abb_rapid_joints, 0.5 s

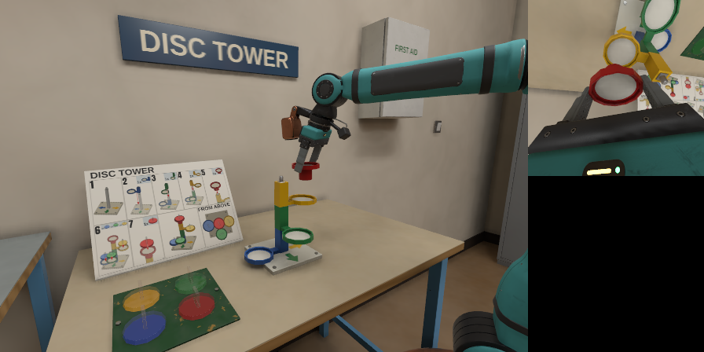R joints -35 -20 111 -1 69 -1, 444 269 259, 28 19 -94, -59 81 -2, 82. Camera -235 631 369, 93 -31 -18, -32 -95 -2
MoveAbsJ [-35.4,-19.7,110.8,-0.6,69.1,-0.9], vmax, fine, tool0;
g_MoveTo 82.1;

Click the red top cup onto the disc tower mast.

MoveAbsJ [-45.9,-16.0,104.9,-2.1,71.0,5.4], vmax, fine, tool0;
g_MoveTo 68.3;
